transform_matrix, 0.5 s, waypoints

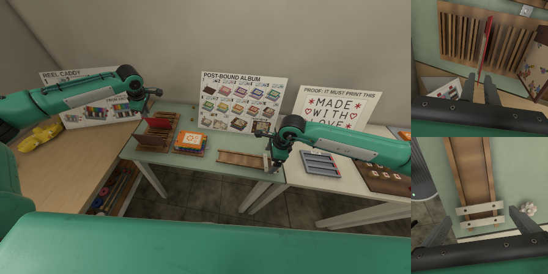R 467 -265 846, 1 0 -100, 99 -13 1, 110. L 636 330 940, 20 11 -97, -98 5 -20, 18. Camera 131 5 1388, 64 4 -77, 6 -100 0
right matrix: 0.132 0.991 0.013 0.467 0.991 -0.132 -0.003 -0.265 -0.002 0.014 -1.000 0.846; gripper: 0.110
left matrix: -0.025 -0.979 0.203 0.636 -0.992 0.049 0.115 0.330 -0.122 -0.198 -0.972 0.940; gripper: 0.018

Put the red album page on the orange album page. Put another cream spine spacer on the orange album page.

right matrix: 0.132 0.991 0.009 0.469 0.991 -0.132 -0.001 -0.259 0.000 0.009 -1.000 0.822
left matrix: -0.025 -0.979 0.202 0.646 -0.993 0.047 0.107 0.329 -0.114 -0.198 -0.974 0.890
